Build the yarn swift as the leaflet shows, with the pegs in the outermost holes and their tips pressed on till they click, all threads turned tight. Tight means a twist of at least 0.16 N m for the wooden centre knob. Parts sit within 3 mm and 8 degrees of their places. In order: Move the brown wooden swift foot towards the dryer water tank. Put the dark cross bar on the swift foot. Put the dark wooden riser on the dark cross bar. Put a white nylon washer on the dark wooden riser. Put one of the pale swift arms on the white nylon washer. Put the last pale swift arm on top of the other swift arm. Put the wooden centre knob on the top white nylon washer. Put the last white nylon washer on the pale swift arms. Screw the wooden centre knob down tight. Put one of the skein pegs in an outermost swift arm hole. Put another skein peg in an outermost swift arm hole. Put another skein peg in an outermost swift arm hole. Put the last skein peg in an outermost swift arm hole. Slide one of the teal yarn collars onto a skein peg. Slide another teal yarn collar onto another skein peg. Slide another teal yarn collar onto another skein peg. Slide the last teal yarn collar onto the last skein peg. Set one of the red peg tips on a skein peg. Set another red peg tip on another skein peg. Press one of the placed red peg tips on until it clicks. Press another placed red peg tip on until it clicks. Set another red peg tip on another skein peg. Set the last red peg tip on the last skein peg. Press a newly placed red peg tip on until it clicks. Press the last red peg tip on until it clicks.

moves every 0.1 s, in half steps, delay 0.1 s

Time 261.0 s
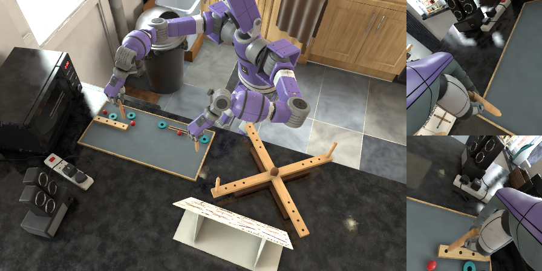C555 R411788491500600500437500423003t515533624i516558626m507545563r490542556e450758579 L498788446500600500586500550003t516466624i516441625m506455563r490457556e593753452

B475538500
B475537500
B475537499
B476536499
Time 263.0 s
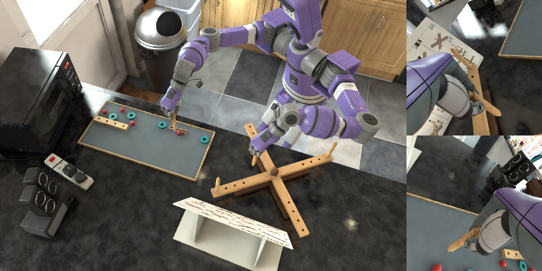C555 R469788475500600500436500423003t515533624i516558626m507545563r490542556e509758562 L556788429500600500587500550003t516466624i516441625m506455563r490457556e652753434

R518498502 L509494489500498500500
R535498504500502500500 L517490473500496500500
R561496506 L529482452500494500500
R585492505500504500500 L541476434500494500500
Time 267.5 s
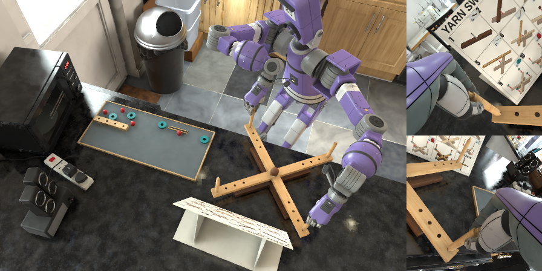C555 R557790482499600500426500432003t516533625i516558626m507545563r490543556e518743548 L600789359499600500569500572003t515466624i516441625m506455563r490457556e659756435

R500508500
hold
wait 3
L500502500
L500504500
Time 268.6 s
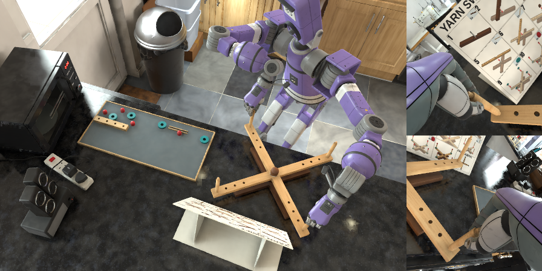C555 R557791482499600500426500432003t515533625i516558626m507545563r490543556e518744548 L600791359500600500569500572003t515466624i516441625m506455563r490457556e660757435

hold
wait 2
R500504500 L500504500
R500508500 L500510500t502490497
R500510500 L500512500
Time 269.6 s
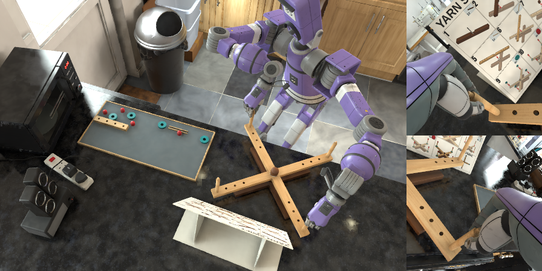C555 R557793482499600500426500432003t515533625i516558626m507545563r490543556e518745548 L600794359499600500569500572003t516466624i516441625m506455563r490457556e660758435

hold
Rt501509497i501492498 Lt501493498i501507498
Rt500503499i500497499 Lt500497499i500502499
Rt500499500i500501500 Lt500501500i500499500
Rt500498500 Lt500501500i500499500
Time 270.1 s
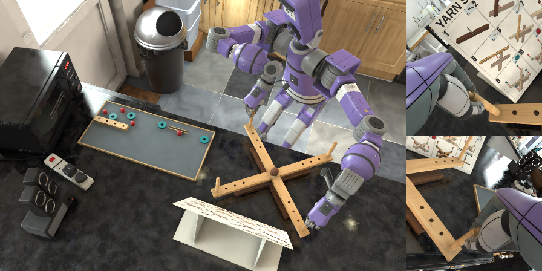C555 R557793482499600500426500432003t515533625i516559626m507545563r490543556e518745548 L600794359499600500569500572003t516466624i516441625m506455563r490457556e660758435

Rt500498500i500502500 Lt500502500i500499500
Rt500498500i500502500 Lt500502500i500498500
Rt500495500i499506500m500500502r500499501 Lt500506500i499494500m500500502r500501501
Rt500494500i499508500m500498504r500499505 Li499494500r500502505
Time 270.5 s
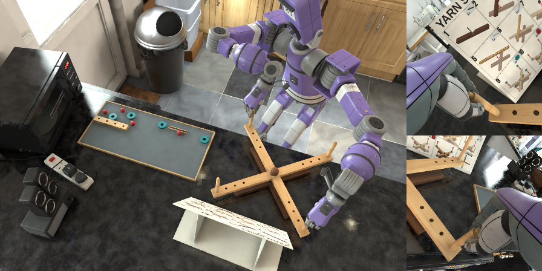C555 R557793482499600500426500432007t515531625i516561626m507545563r490543556e518745548 L600794359499600500569500572007t516469624i516439625m506455563r490457556e660758435

Rt500496500m500499507r500499505 Lm500501507r500501505
Ri500503499m500500504r500499505 Li500498500m500501504r500501505
Rm500500503r500499505 Lm500501507r500501505
Rm500500502r500499504 Lm500500505r500501504
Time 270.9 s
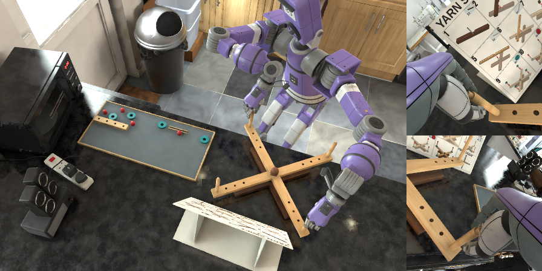C555 R557793482499600500426500432015t515526625i515568626m507543569r490542561e518745548 L600794359499600500569500572014t515474624i515433626m506456568r490458561e660758435

Rr500499503 Lm500500505r500501503
Rm499500502
Rm499500502r500500501 Lr500500501
Rm500500502r500500501 Lr500500501
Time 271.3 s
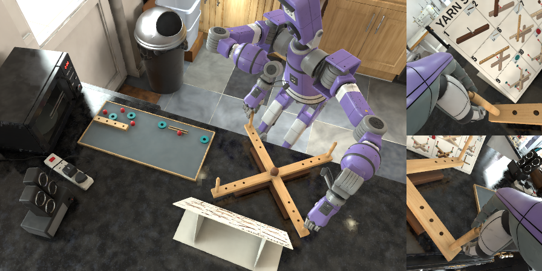C555 R557793482499600500426500432015t515525625i515568625m507543571r490540565e518745548 L600794359499600500569500572014t515474624i515432626m507457573r490460565e660758435

R500498500m500500502 L500498500
R500490500m500500502 L500492500
R500480500m500501502 L498484504t500503500i500498500
R496464501 L491478514500502500500t500508500i500492500
R487450502499500498500 L484480529500504500500t500511500i500489500
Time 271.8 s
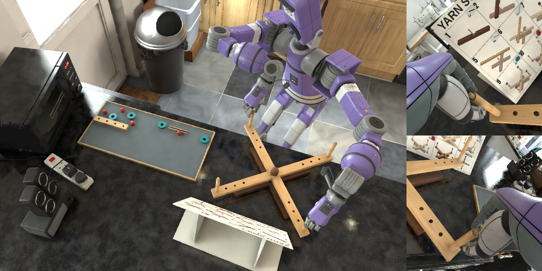C555 R557791482499600500426500432015t515525625i515568625m506543574r490540566e518744548 L600792359499600500569501572015t515474624i515432626m507457574r490460566e660757435

R466450507496500498500 L469490549500506500500
R445458513495500496500 L456504569500508500500
R420472516493502493500e466506576 L448514582500510500500
R405486519491502491500e466518583 L448518585503510500500
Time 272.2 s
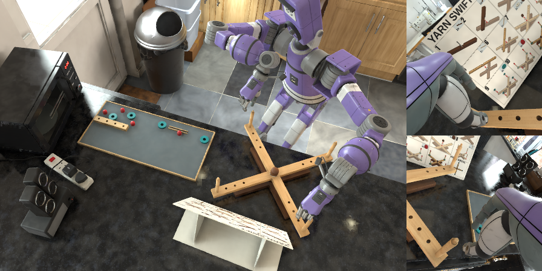C555 R552782483500600499426499432016t515525625i515568625m506544574r490540566e515742555 L595789367499600500572501570030t515484624i515422626m506456574r490460566e664757436

R399492521491500491500e470526585 L448520585503510500500e508500501
R399494521491500491500 L446520586502510499500e500498500
R401498520491502494500 L446516583500510500500e497500500
R402512521491502494500 L448520585500510500500e490502497
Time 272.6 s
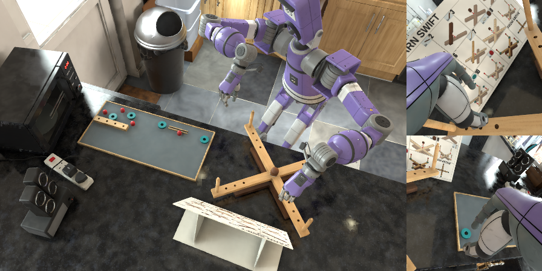C555 R529778487508599492426500433016t515525625i515568625m506544574r490540566e509746574 L582794388500600500577500564031t515485624i515421626m506456574r490460566e667758436

R404522520491502494500 L448520585501510502500e488502497
R405532519491502491500 L446518586503512500500
R407538518491500491500 L446520586502512499500
R408542520491500494500 L446520583500510500500
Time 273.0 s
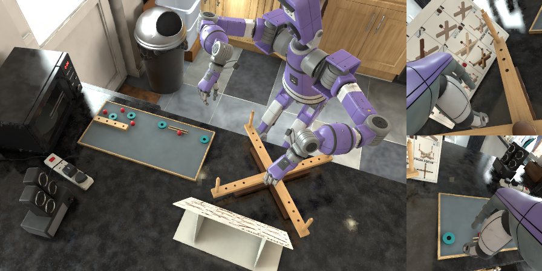C555 R508783492513598485425500434016t515525625i515568625m506544574r490540566e506754587 L570798407499600500582500557031t515485624i515421626m506456574r490460566e664758435

R410542518491502494500 L450518578500510500500
R417544518491502494500 L455516574500510500500e459496495
R433548514494502495500 L465514557e470492497
R451548511496502498500 L477508536503504500500e479498498
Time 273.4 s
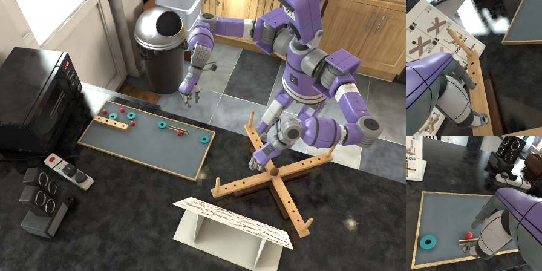C555 R489792495518596479425500434016t515525625i515568625m506544574r490540566e506762595 L559802424500600499586500551031t515485624i515421626m506456574r490460566e656759434

R476538505497500500500 L491504514
R493524500 L498500504
R500510500
hold
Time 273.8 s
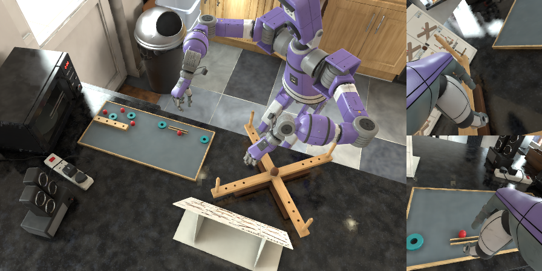C555 R482800496520595477425500434016t515525625i515568625m506544574r490540566e507766597 L556803429500600501587500550031t515485624i515421626m506456574r490460566e653758434

hold
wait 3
L502502499
hold
hold
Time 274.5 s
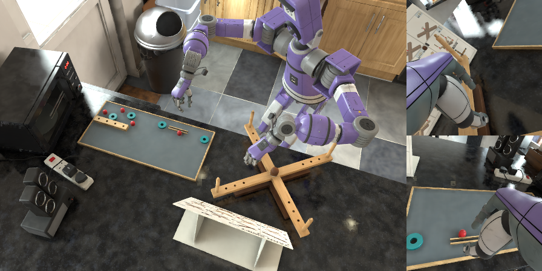C555 R482801497520595477425500434016t515525625i515568625m506544574r490540566e507766597 L556803429500600501587500550031t515485624i515421626m506456574r490460566e653758434

hold
B502498500
B506493500
R497502500 B511486500
B516479500
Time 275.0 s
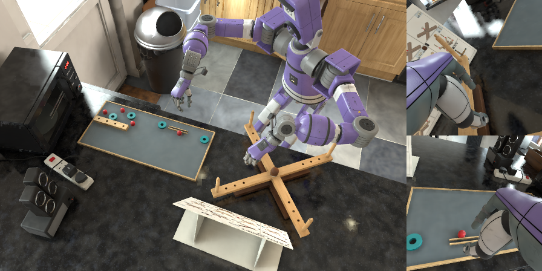C555 R481800497519595477425500434016t515525625i515568625m506544574r490540566e505766597 L555803429500600501587500550031t515485624i515421626m506456574r490460566e651758434

B521473500
B525469501
B526468501
B526468500
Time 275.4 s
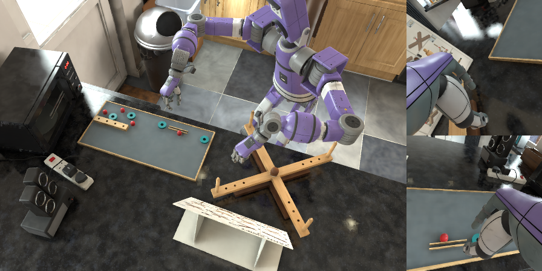C555 R467801500519595477425500434016t515525625i515568625m506544574r490540566e491766600 L541803432500600501587500550031t515485624i515421626m506456574r490460566e638758437

B524470500
B521474500
B517479500
B512485500
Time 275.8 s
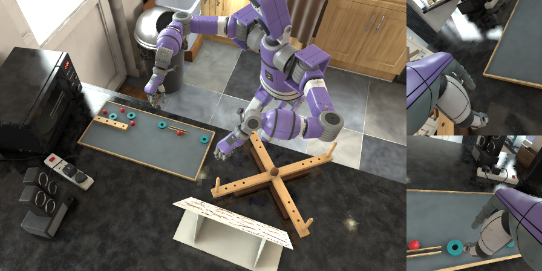C555 R449801503520595477425500434016t515525625i515568625m506544574r490540566e474766603 L524803436500600501587500550031t515485624i515421626m506456574r490460566e621758440

B506492501
hold
hold
hold
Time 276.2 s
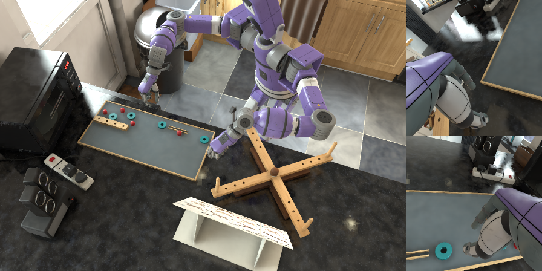C555 R444801504520595477425500434016t515525625i515568625m506544574r490540566e469766604 L518803437500600501587500550031t515485624i515421626m506456574r490460566e615758441

hold
hold
hold
hold
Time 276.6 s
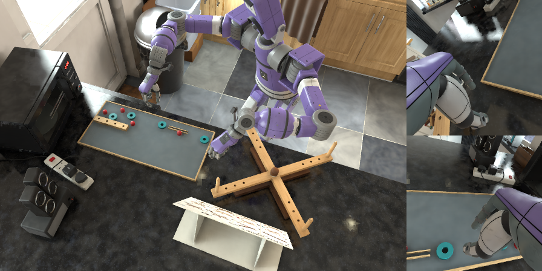C555 R445801504520595477425500434016t515525625i515568625m506544574r490540566e469766604 L519803436500600501587500550031t515485624i515421626m506456574r490460566e616758441

hold
Le501482502
Le500468503
Le498464504
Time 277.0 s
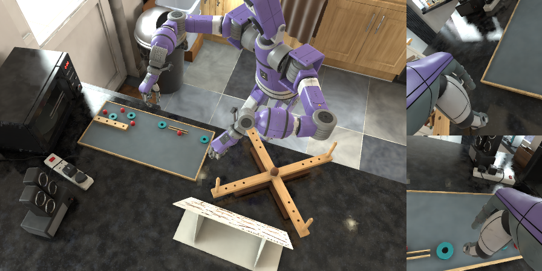C555 R445801504520595477425500434016t515525625i515568625m506544574r490540566e469766604 L519804436500600501587500550031t515485624i515421626m506456574r490460566e616757442

Le501464504
Le499460506
Re500500500 Le496462508
Le494458509
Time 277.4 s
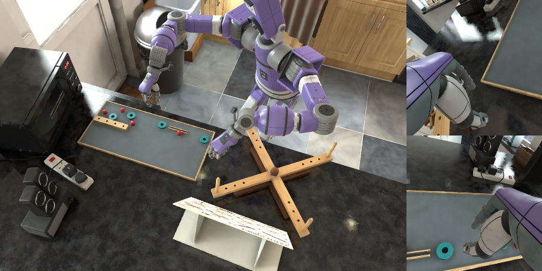C555 R445801504520595477425500434016t515525625i515568625m506544574r490540566e469766604 L519803436500600501587500550031t515485624i515421626m506456574r490460566e616749443

hold
Le498486504
hold
hold
